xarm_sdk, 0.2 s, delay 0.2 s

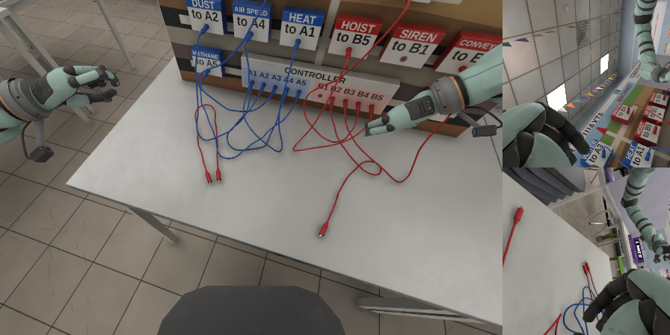R 489 -264 141, 36 22 -91, -35 93 8, 7, tips 15 25 91, 15 53 92, 6 37 63. L 497 233 252, 58 -69 -44, 11 60 -79, 6, tips 15 -26 90, 15 -53 92, 6 -36 62. Base. Head 0 46. Camera 178 0 501, 52 0 -85, 0 -100 0
right.set_servo_cartesian([489.2, -264.1, 141.4, 174.7, 24.5, -161.8])
right.set_gripper_position(77)
right.move_thumb(14.9, 25.2, 90.6)
right.move_index(14.7, 53.1, 91.6)
right.move_middle(5.7, 37.0, 62.7)
left.set_servo_cartesian([497.3, 233.1, 252.1, -119.1, 25.2, -153.4])
left.set_gripper_position(68)
left.move_thumb(14.6, -25.5, 90.2)
left.move_index(14.9, -53.0, 91.7)
left.move_middle(5.7, -36.0, 62.1)
base.move(0.0, 0.0, 0.0)
head.move(0.0, 46.4)

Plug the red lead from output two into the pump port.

right.set_servo_cartesian([440.9, -247.5, 142.0, 175.9, 25.4, -131.9])
right.set_gripper_position(75)
right.move_thumb(14.8, 25.4, 90.6)
right.move_index(14.6, 52.9, 91.6)
right.move_middle(5.6, 37.1, 62.9)
left.set_servo_cartesian([497.1, 232.8, 252.2, -119.2, 25.1, -153.4])
left.set_gripper_position(73)
left.move_thumb(15.2, -25.0, 90.5)
left.move_index(14.9, -52.9, 91.8)
left.move_middle(5.7, -36.0, 62.3)
base.move(0.1, 0.0, 0.0)
